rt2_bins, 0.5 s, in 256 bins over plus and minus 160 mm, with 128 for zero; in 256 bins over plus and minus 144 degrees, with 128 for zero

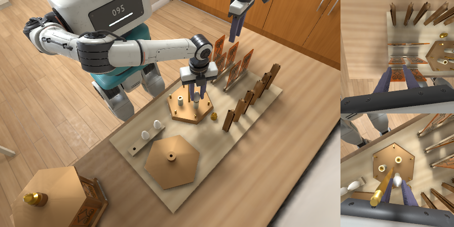R 445 96 122, 0 0 -100, 54 84 0, 31. L 373 405 211, 0 0 -100, 18 -98 0, 40. Base. Camera 763 -265 781, -43 29 -85, 66 75 -8

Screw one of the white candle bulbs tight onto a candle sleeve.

0 128 127 128 128 128 117 174 128 128 128 128 128 128 175 128 128 128
